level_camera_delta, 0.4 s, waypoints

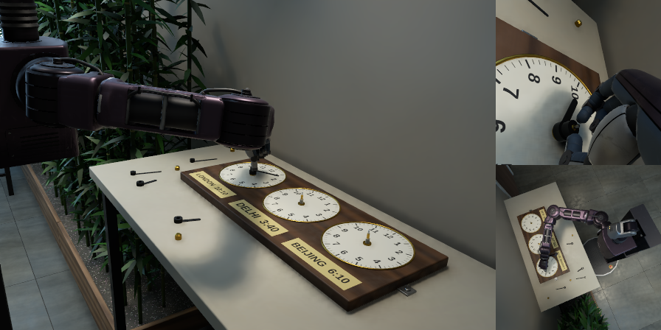R 31 433 1103, 15 99 4, 0 -4 100, 6, tips 14 26 90, 15 53 90, 6 36 61, -8 34 53, -18 33 48. Base. Camera 474, 1 36 93, 100 -3 0

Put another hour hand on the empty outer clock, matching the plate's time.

R480450470507483491512t500492501i499508502m500500502r500500501l500500501 B501500500
